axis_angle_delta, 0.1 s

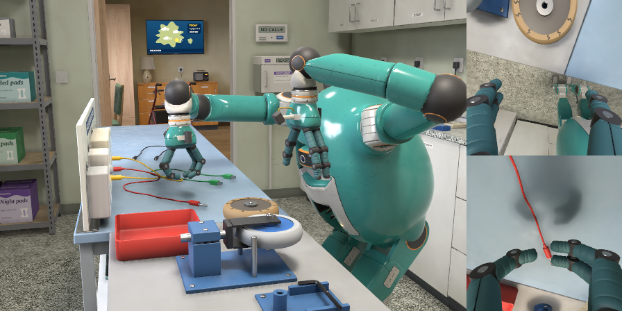R 553 -21 925, 0 8 -100, -97 -24 -2, 18, tips 0 -18 129, 12 17 130, -12 17 130. L 362 278 1004, 0 0 -100, 0 -100 0, 126, tips 0 75 145, 12 -74 147, -12 -74 147. Base. Camera 979 1224 1260, -41 -89 -20, -91 42 -1

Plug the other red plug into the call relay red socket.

right position: -1.1 3.2 -0.3; rotation: 0.03 0.00 1.00 14.9; gripper: 1.8; thumb: 0.0 -0.1 0.0; index: 0.0 0.0 0.0; middle: 0.0 0.0 0.0
left position: 0.0 0.0 0.0
